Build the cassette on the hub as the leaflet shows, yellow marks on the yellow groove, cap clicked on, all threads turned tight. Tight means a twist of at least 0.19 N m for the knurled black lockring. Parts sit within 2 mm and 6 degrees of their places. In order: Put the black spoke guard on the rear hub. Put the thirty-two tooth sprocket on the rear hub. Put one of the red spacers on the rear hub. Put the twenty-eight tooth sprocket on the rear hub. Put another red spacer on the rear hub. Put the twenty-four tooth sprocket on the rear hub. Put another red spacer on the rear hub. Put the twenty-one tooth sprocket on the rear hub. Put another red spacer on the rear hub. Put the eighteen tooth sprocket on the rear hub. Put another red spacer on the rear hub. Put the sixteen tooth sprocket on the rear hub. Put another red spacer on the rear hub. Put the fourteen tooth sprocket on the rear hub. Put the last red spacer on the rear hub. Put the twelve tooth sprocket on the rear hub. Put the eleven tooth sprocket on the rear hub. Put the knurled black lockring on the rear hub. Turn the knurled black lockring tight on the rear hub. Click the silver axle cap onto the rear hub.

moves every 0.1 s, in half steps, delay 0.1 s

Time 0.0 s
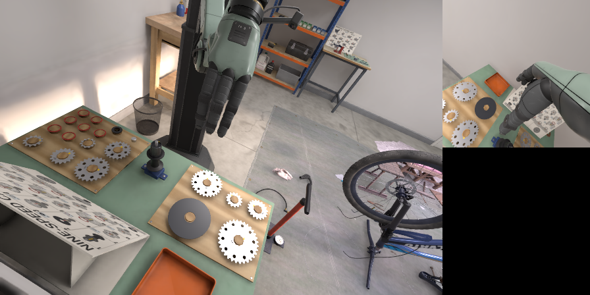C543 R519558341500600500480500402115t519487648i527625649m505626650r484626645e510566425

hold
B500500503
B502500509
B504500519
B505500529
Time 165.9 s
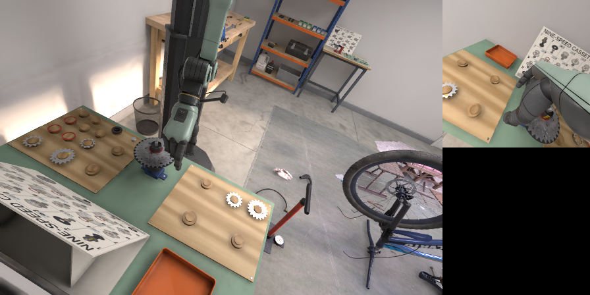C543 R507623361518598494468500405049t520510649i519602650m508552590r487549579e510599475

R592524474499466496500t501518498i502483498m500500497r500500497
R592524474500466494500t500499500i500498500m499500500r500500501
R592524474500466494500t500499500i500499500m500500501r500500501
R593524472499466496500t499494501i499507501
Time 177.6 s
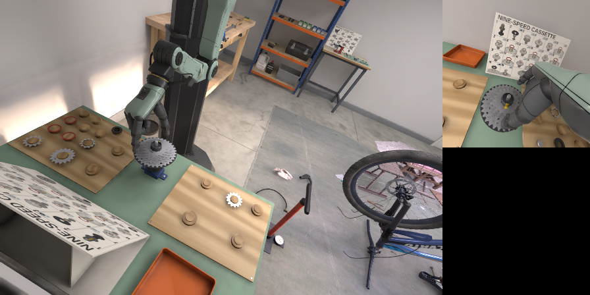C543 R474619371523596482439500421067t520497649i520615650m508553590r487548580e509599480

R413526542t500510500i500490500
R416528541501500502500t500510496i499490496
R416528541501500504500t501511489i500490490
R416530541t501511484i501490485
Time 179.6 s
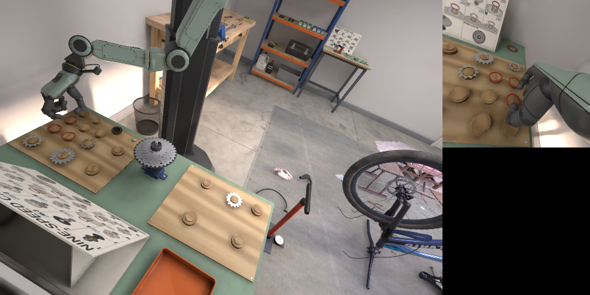C543 R390651412516598486439498421025t522526629i522586630m508553590r487548580e477593473

hold
R500512500
R501526502
R501526502
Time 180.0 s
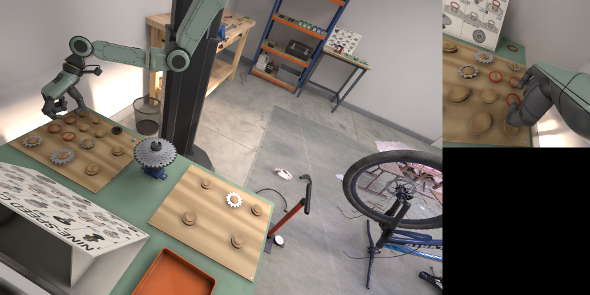C543 R390652412515598486439498421025t522526629i522586630m508553590r487548580e478593473

R502520501502502501500
R500510500
R502504501500500500500
hold
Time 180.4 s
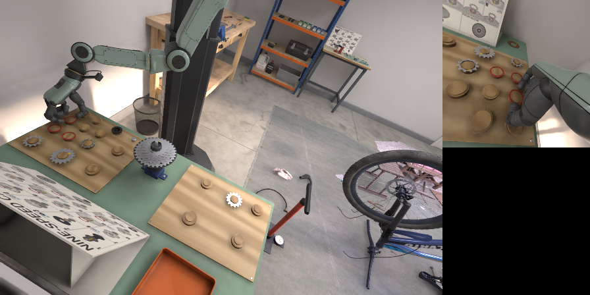C543 R390656412515598486438498421025t522526629i522586630m508553590r487548580e478593473

hold
R500500500t500503500i500497500
Rt500505500i500496500
Ri500496501
Ri500496501
Rt500498500i500499500
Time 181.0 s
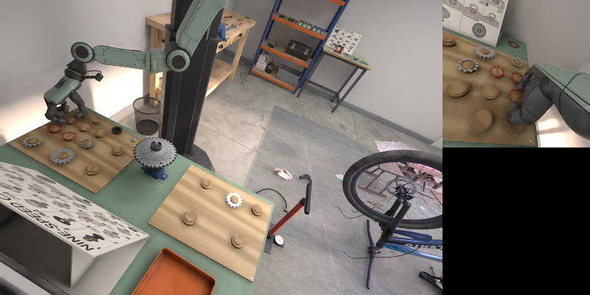C543 R390656412515598486438499421020t522529629i523583630m508553590r487548580e478593473

Rt500500499i500498499m500500498r500500499
Rm500499496r500500496
Rt500503499i500497499
Rm500500496r500500496
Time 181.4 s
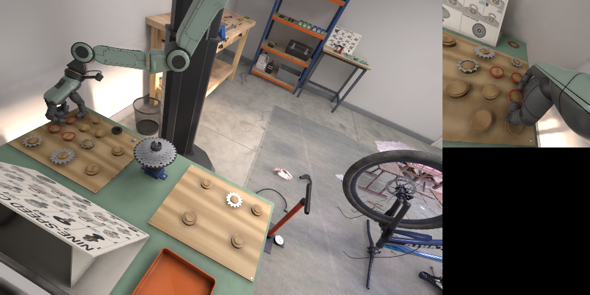C543 R390656412515598486439498421020t522528629i523582630m508552587r487548577e478593473

Rm500500496r500501497
Rr500501497
Rm500501497
hold
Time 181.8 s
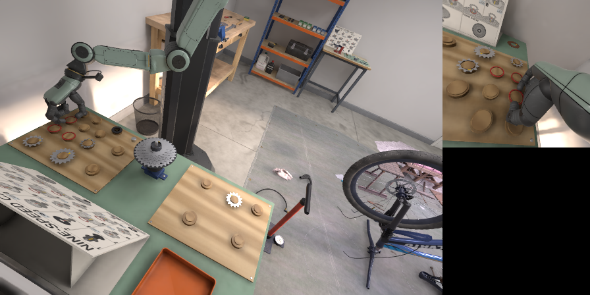C543 R390656412515598486439498421019t522529629i523582630m508552583r487549573e478593473

R500494500
R500484500
R500476500
R500472500
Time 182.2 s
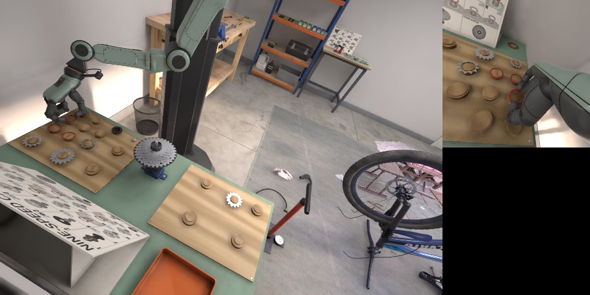C543 R390654412515598486439498421020t522529629i523582631m508553581r487549573e478593473

R500478500
R500490500
hold
hold
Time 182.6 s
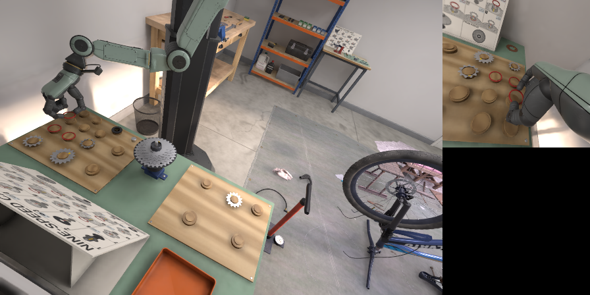C543 R390650412515598486438498421020t522529629i523582631m508553581r487549573e478593473

R514484494
R531468484501500498500
R553462473
R572464464502500499500
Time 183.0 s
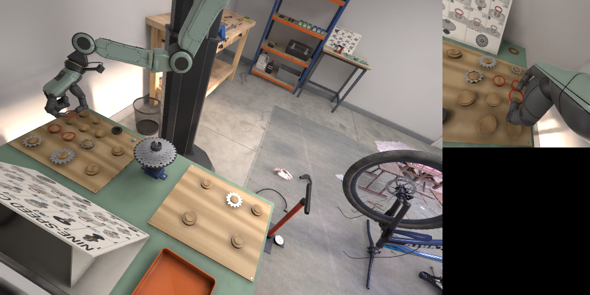C543 R397645409516598487438499421020t522529629i523582631m508553581r487549573e483595473

R584468459
R585468457503498497500
R585468457
R584468459503500497500
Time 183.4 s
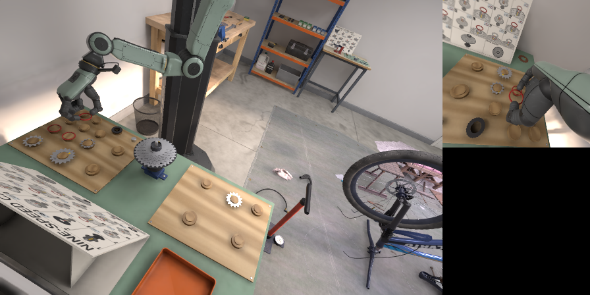C543 R413638401516598489439501421020t522529629i523582631m508553581r487549573e492597474

R584468459
R583466457
R583466457501498496500
R585468457
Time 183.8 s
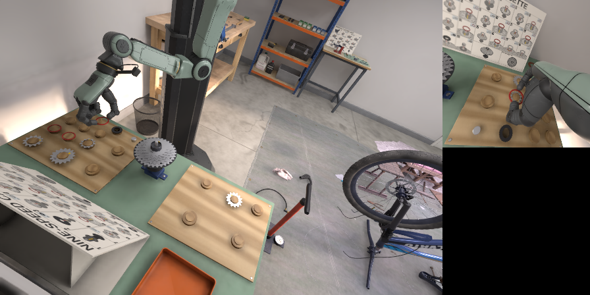C543 R434630390517598491438503421020t522529629i523582631m508553581r487549573e502598476

R584468459503500497500
R584466459
R585466457501498496500
R583468457501498496500
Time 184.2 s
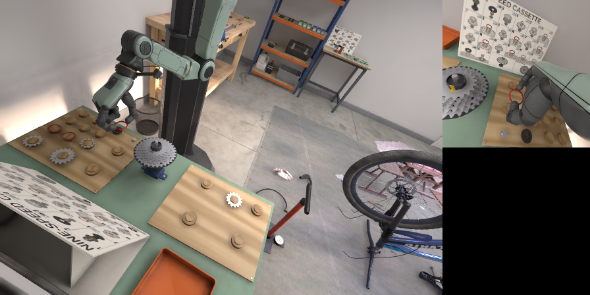C543 R453623381518598492438505421020t522529629i523582631m508553581r487549573e505599476

R582468459
R582468459503500497500
R582468459
R577474461501498496500
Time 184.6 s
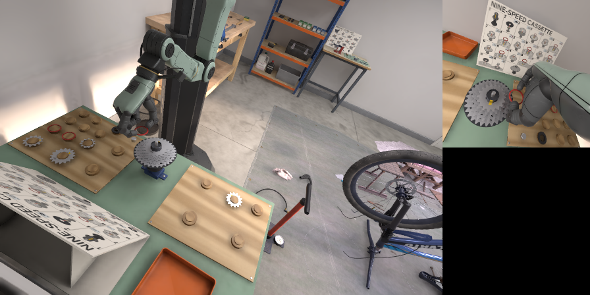C543 R472615372519598494438507422020t522529629i523582631m508553581r487549573e506598472

R555498474
R529522485
R512534493501500498500
R502530499t500501499
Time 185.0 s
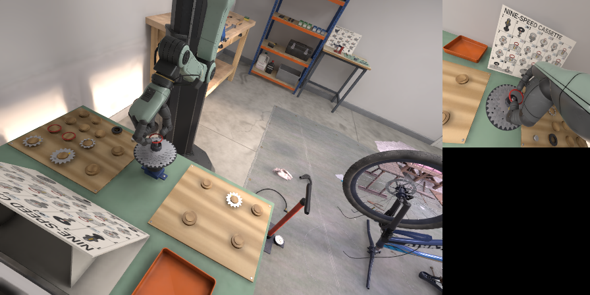C543 R480618368521598495439509421020t522529629i523582631m508553581r487549573e507598471

R500518500
Rm500500501
hold
hold
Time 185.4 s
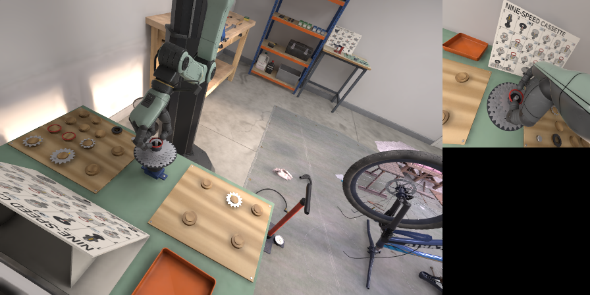C543 R480621368521598495439509421020t522529629i523582631m508553582r487549573e507598472

R499504502503498505500
R499510502506498508500
R502510501505500505500
R502506499
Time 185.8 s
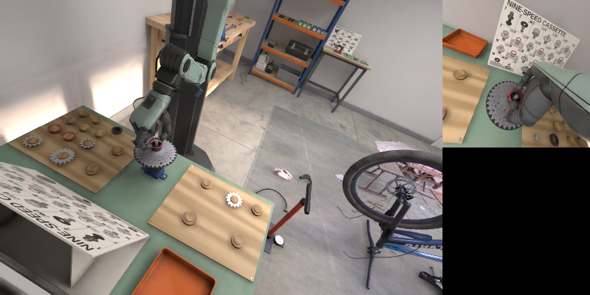C543 R480622368517598498439509421020t522529629i523582631m508553582r487549573e508598472

R499504502
R501500504
hold
R501500502499500502500
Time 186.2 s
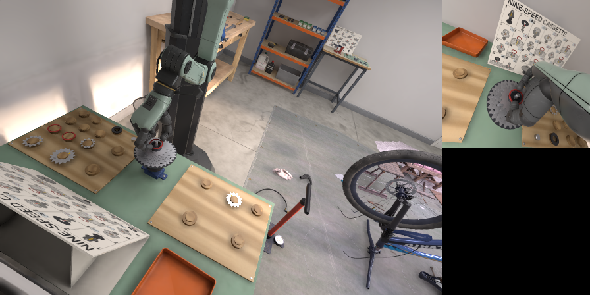C543 R480623369517598498439509421020t522529629i523582631m508553582r487549573e508598472

R501502502495500505500
R503502503490500506500
R503502503490500507500
R501504502492500508500
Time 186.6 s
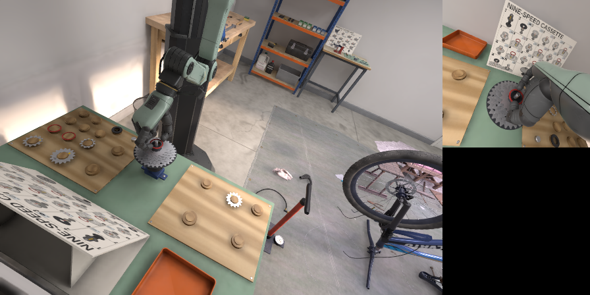C543 R480623369514599493439503421020t522529628i523583631m508553582r487549573e509599476

R502504501495500505500
R501504498
hold
R500502500
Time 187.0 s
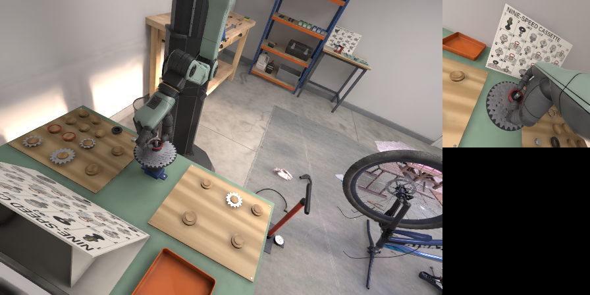C543 R480624369511599490439498421020t522529628i523582630m508553582r487549573e510599479

Rm500500499
Rt500501500
hold
R500504500
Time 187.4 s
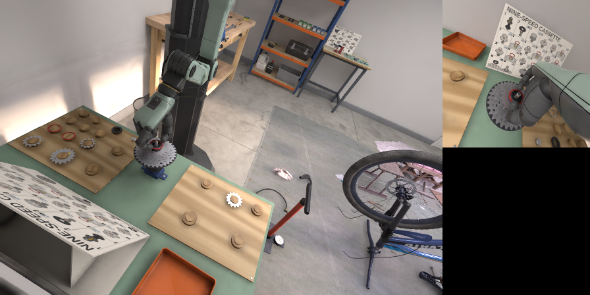C543 R480624369511599490439498421020t522529629i523582630m508553581r487549573e510599479

R500506500
R500508500
R500508500
R500508500
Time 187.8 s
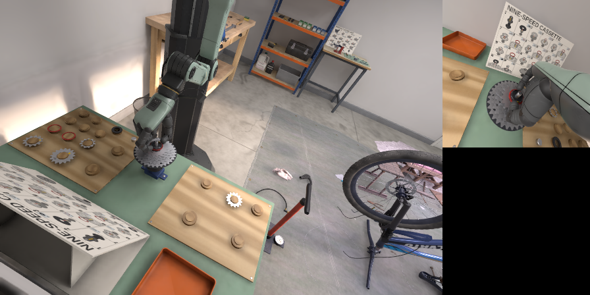C543 R480625369511599490439498421020t522529629i523582630m508553581r487549573e510599479

R500508500
hold
hold
hold
Rt500501500i500499500
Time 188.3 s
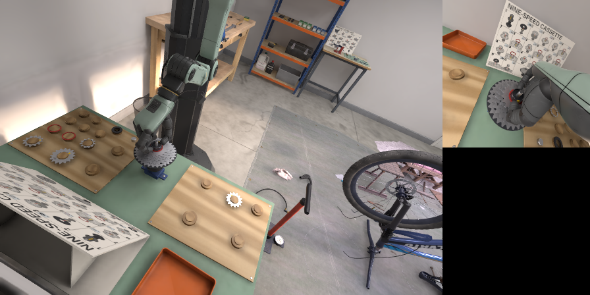C543 R480626369511599490439498421020t522529629i523582630m508553581r487549573e510599480

Rt499500500i500499500
Rt500499500i500501500
hold
Rt501498500i500502500
Rt500498500
